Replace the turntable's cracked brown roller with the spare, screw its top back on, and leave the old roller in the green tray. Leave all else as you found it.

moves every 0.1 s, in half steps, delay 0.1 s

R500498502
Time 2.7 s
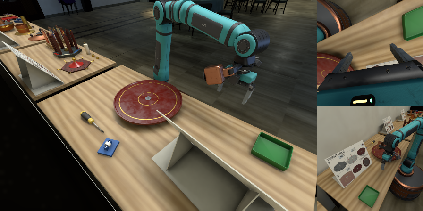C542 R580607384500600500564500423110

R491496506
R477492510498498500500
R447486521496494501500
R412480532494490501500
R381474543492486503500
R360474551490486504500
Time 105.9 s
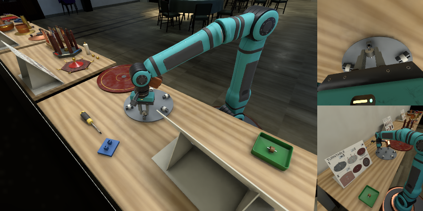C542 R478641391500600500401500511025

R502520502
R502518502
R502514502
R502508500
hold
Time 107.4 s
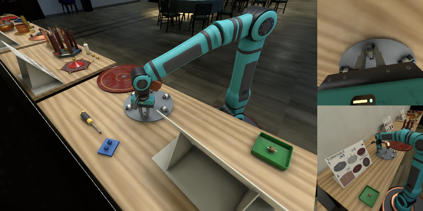C542 R478646392500600500401500511028

hold
R502488500
R502474500
R502444502
R502408502498502500500
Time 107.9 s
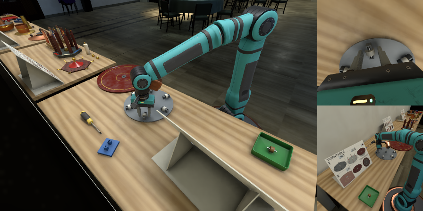C542 R478644392500600500401500511042

R503380516495508497500
R502370536491518493500
R499388571482532487500
R497422606472548480500
R495460634466562475500
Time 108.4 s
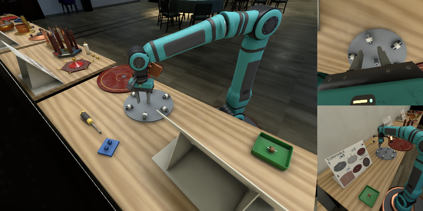C542 R478623398503600494402504521042

R494488651461570474500
R493504655459572474500
R493510657457574474500
R491514657455574475489
R489512658453572475500
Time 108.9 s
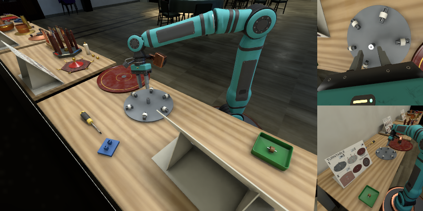C542 R477622426510593464424530557042

R487512658452570477500
R485510660450568480500
R483510661450568482500
R484508663449566484500
R482510663447562486500
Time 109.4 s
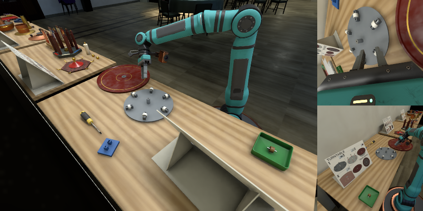C542 R474624456498575434461560570031

R482510663445560489500
R482510665446558491500
R482508665446556491500
R480506667446554494500
R481506669445550497500
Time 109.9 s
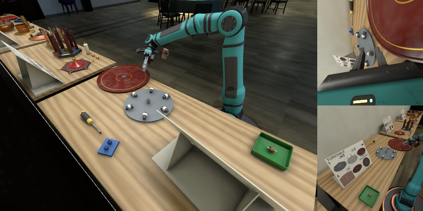C542 R470626488473549417491585552031

R479506672445548501500
R481506671446546503500
R481506671446544505500
R484506667448540506500
R487506646455534507500
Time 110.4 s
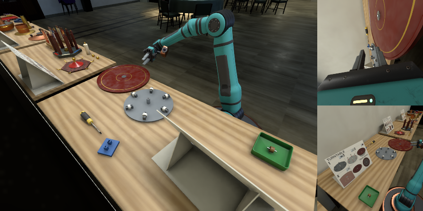C542 R467628521447518417503598520031

R490504613467524507500
R494500574479516505500
R496498539488510504500
R499498518
hold
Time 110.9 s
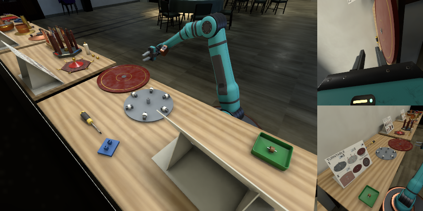C542 R465629539435501424501600501031

hold
R502498502
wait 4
R502508500
R502522500
R502548500
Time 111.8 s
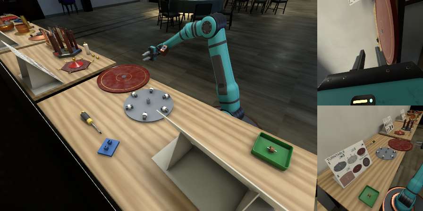C542 R465629540434500425500600500031

R502572500
R502586500
R500588500
R492570491
R485550480
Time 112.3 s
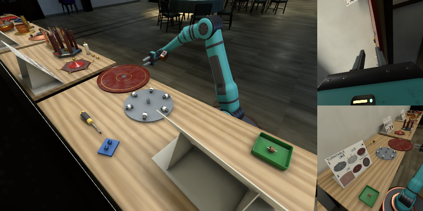C542 R465642540434500425500600500031

R472526464
R461512450
R454502443
R454498441
R462498453
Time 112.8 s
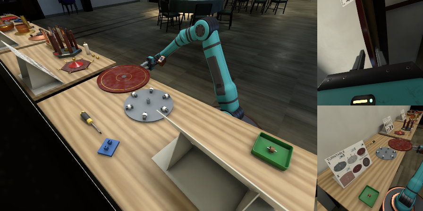C542 R459649533435500424500600500031

R472498464
R485498480
hold
hold
R502496498500500500469
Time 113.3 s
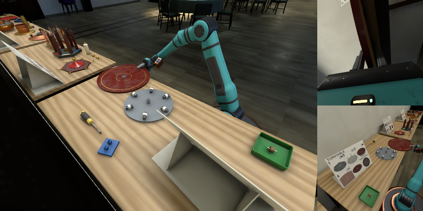C542 R453649527434500424500600500031

hold
hold
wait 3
R502490500
R502484500
R502470500
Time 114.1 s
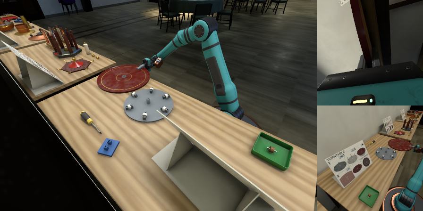C542 R453649527434500425500600500012

R504456499
R504444499
R506436497
R514434484491500508500
R526432463
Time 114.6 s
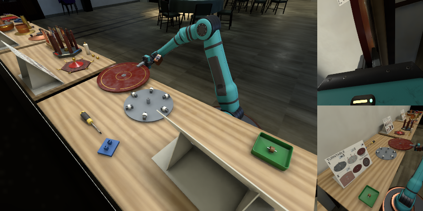C542 R453643527435505425504600504012

R547442430490502504500
R567454402488502504500
R582470381486502504500
R591480372486502504500
R592488368
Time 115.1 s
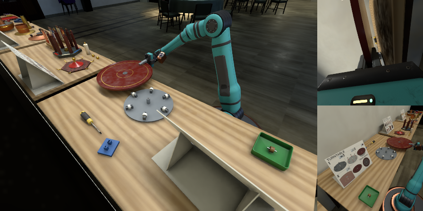C542 R461634514433503426503600500012

R592490366494500501500
R593490363
R594490365
R594490365495498505500
R594490365
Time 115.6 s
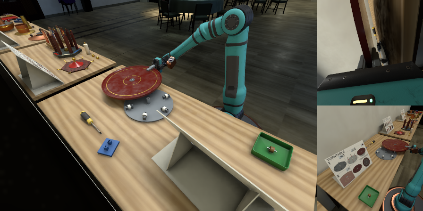C542 R478633488432503427506600499012

R596492365497496507500
R596492365497496509500
R592494370499496508500
R587492376499494508500
R571492399
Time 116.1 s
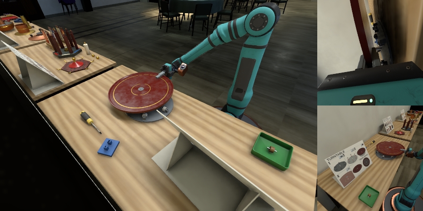C542 R495633462433505426505600502012

R553492427495494509500
R530496459
R515500481
R507500493
R504500497
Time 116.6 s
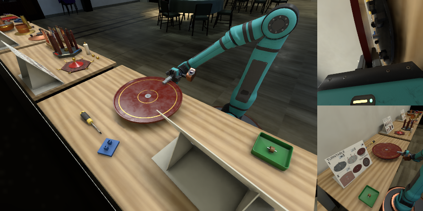C542 R505633448435505424504600504012

hold
R502496500493500507500
R502494500491500508500
hold
hold
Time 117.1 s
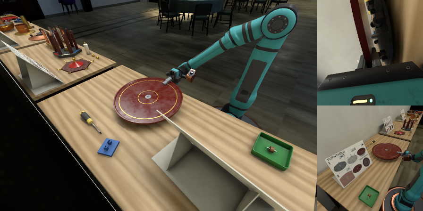C542 R505634448435505424503600504012

hold
hold
hold
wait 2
R502494500493500507500
R502492500
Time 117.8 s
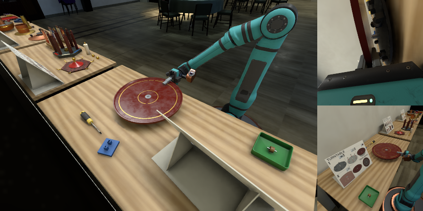C542 R505634448435504424503600503012

hold
hold
R504494499
R504498499
R504502499
R502506500
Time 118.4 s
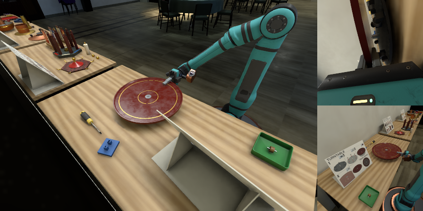C542 R505634448435504424502600503012

R502506500
R502504500
R502500500
hold
R502494500
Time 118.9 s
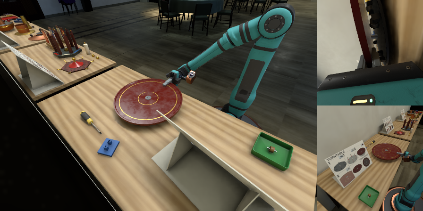C542 R505636448435504424502600503012

hold
R502494500495500505500
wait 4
R502496500500500498535
hold
hold
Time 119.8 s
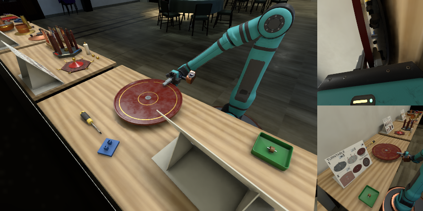C542 R505636448435504424503600503029

hold
hold
hold
R507498503
R511498508
R522498523
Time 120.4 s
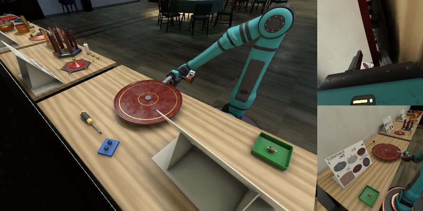C542 R505636448435504424503600503047

R537496539
R547496553
R555496562
R550498559
R542498546
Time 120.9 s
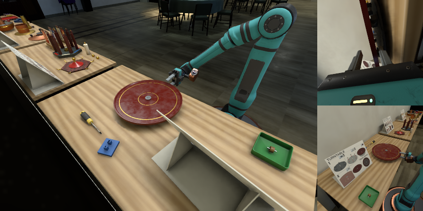C542 R511636455435504424503600503047

R529490530
R517476516
R509448505502500502500
R504416497507498505500
R499396484518492511500
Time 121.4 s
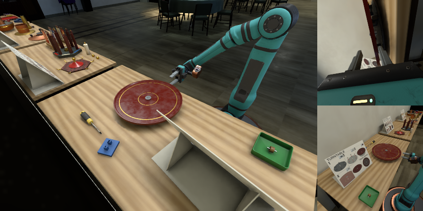C542 R516634461435504424503600503047

R497394470534482521500
R494416452552470534500
R492448437568460546500
R490478429576450557500
R490496425579442562500
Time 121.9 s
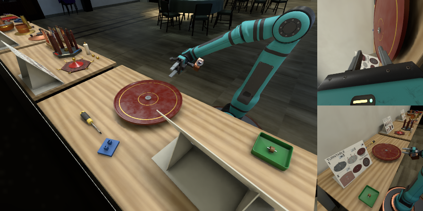C542 R515617455443514419487596526047

R488506425578436566500
R488512425576430569500
R488512427572426569500
R488512427568420572500
R489512429562416573500
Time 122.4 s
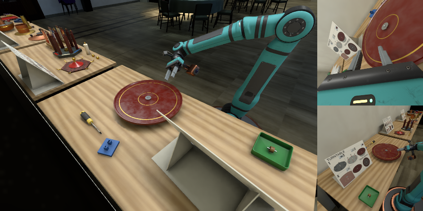C542 R512618440468539414435557550047

R487512429558412572500
R485512430554408572500
R485512432550404571500
R485512432546400570508
R483510432542396570500
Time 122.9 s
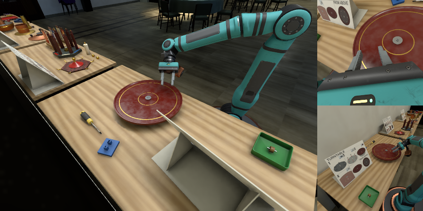C542 R509621427492564423401502511047

R481510432539394567500
R479510434537392565500
R477510435532390562500
R477508435530386560500
R477508435527384556500
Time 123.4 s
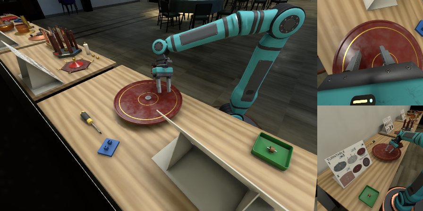C542 R505624414508583444426467441055

R475508435527382552500
R475508435526380548500
R471506436526380546500
R471506434525378543500
R469506434524378539500
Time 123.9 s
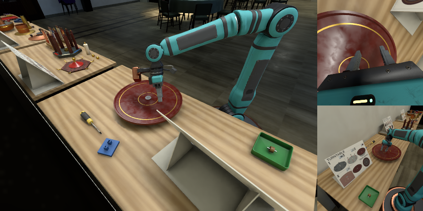C542 R499626402511595470504469405055

R469506436526378534500
R470504438525382528500
R473502446524398522500
R479502457519420517500
R487498472512448510500
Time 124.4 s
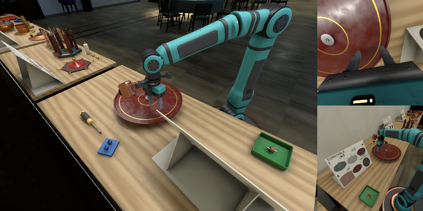C542 R493627390504600494576493435055

hold
R499498494502488502500
hold
hold
hold
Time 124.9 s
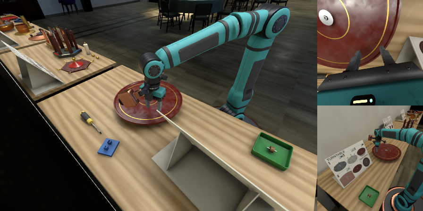C542 R491627386500600500589500455055

hold
hold
R502500502
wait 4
B498497500
B494486500
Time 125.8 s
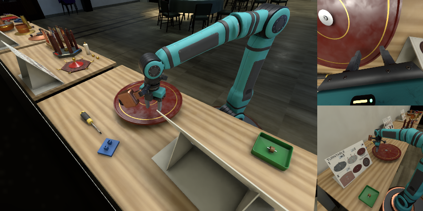C542 R491628386500600500589500455055

B487471500
B481457500
B477449500
B476447500
R500500500 B477450499
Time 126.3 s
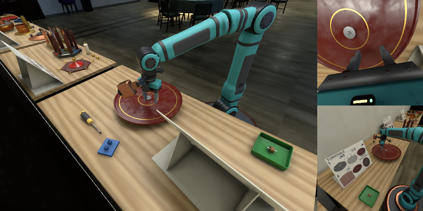C542 R486628405500600500589500455055

B481458499
B487471500
hold
R503498495500500502500
hold
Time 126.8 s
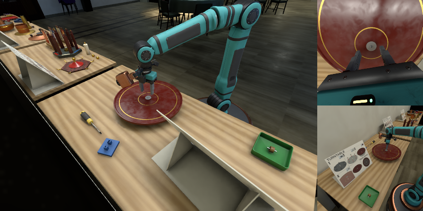C542 R481628422500600500589500455055

hold
hold
R502496502
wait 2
R502512500
R504528499
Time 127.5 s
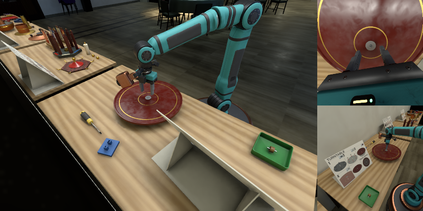C542 R481628421500600500589500455055

R504546499
R506552501
R504544501
R504532501
hold
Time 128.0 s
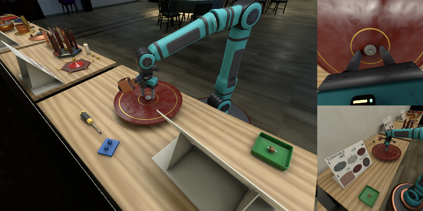C542 R482636421500600500589500455055

hold
hold
R502498500500500500475
hold
hold
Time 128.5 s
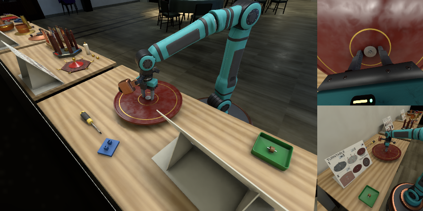C542 R482638421500600500589500455037

hold
hold
R502498500500500500494
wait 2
R502498500500546500500
R502500500500590500500
R502500500500630500500
R502500500500646500500
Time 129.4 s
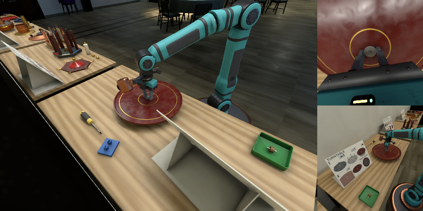C542 R482638421500600500575500434035

R502500500500650500500
R502500500500652500500
R502500502500652500500
R502500502500654500500
R502500502500654500500
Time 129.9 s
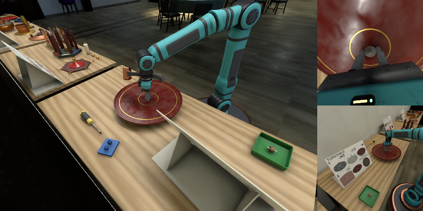C542 R482638421500600500484500401035

R502500502500652500500
R502500502502652500500
R502500502502652500500
R502500502502654500500
R502500502500654500500
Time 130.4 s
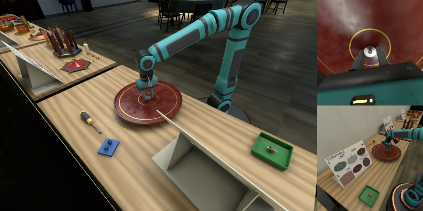C542 R482638421500600500408500461035

R502500502500652498500
R502500502500652498500
R502500502500652498500
R502500502500646500510
R502498502500608500508
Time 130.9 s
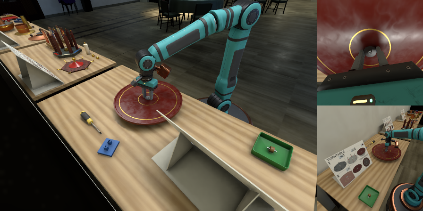C542 R482638421500600500419500558036

R502498502500564500500
hold
R502498500500500500500
R502496500500454500500
R502496500500408500500
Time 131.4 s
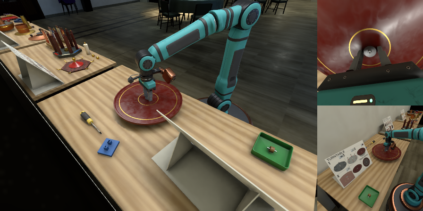C542 R482638421500600500445500583043

R502496500500370500500
R502496502500352500500
R502498500500346500500
R502498500500344500500
R502498500500342500500
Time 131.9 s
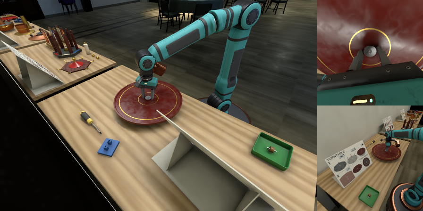C542 R482638421500600500401500513043

R502498500500342500500
R502496502500342502500
R502498502500344502500
R502498502500344502500
R502498500500344500500
